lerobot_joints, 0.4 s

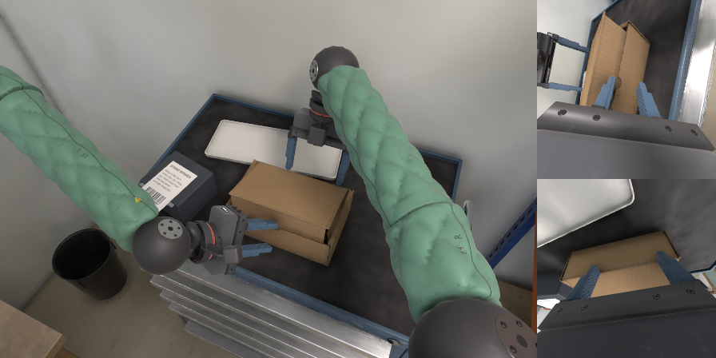R joints 67 7 -75 62 77 -106 39, 838 89 89, -36 -10 -93, 27 -96 0, 101. L joints 71 45 -111 126 -5 -60 27, 661 70 79, 77 -34 -55, -62 -17 -76, 38. Torso joints 930. Base. Camera 404 -189 705, 45 43 -78, 64 -76 -5
{"right_j1.pos": 66.7, "right_j2.pos": 6.6, "right_j3.pos": -74.9, "right_j4.pos": 62.2, "right_j5.pos": 77.2, "right_j6.pos": -106.3, "right_j7.pos": 38.8, "right_grip.pos": 92, "left_j1.pos": 70.9, "left_j2.pos": 45.4, "left_j3.pos": -111.1, "left_j4.pos": 126.1, "left_j5.pos": -5.2, "left_j6.pos": -59.7, "left_j7.pos": 27.1, "left_grip.pos": 34, "t1.pos": 929.7, "forward.pos": 0.0, "left.pos": 0.0, "turn_left.pos": 0.0}

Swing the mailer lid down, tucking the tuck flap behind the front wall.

{"right_j1.pos": 67.4, "right_j2.pos": 12.7, "right_j3.pos": -76.6, "right_j4.pos": 77.8, "right_j5.pos": 78.8, "right_j6.pos": -103.9, "right_j7.pos": 48.0, "right_grip.pos": 82, "left_j1.pos": 70.9, "left_j2.pos": 45.4, "left_j3.pos": -111.1, "left_j4.pos": 126.1, "left_j5.pos": -5.0, "left_j6.pos": -59.8, "left_j7.pos": 27.2, "left_grip.pos": 34, "t1.pos": 929.5, "forward.pos": 0.0, "left.pos": 0.0, "turn_left.pos": 0.0}
